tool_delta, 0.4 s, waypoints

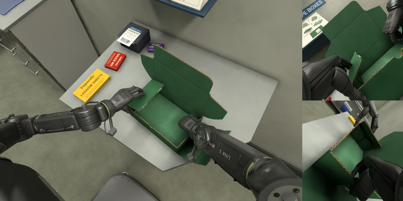R 80 718 237, 15 98 13, -65 0 76, 0, tips 6 27 92, 17 38 90, 6 38 50, -8 36 44, -18 35 42. L -116 661 337, 35 88 32, -64 47 -60, 81, tips 12 8 104, 17 -87 105, 3 -85 105, -10 -82 102, -23 -79 90. Base. Camera 751, -7 89 46, 100 8 0

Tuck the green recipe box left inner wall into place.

R507500515497505501500t511526482i504486485m500501504r499500502l500500500 L506500505493507516484t501497501i501504501m500502500r499503501l499499500 B500500500
